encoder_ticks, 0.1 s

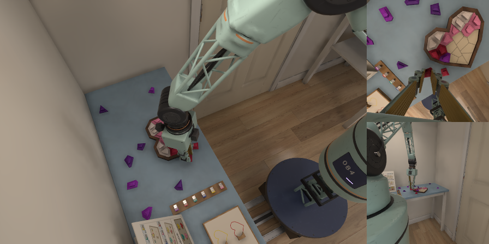R joints 28 50 103 3 34 13, 680 -337 73, -11 10 -99, -70 -72 1, 21. Torso joints 201. Base. Camera 860 -7 986, -22 -45 -87, -90 43 1
2370,2621,3222,2087,2440,2195,21,201,0,0,2048

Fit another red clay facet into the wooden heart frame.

2396,2622,3219,2137,2431,2361,17,202,0,0,2048
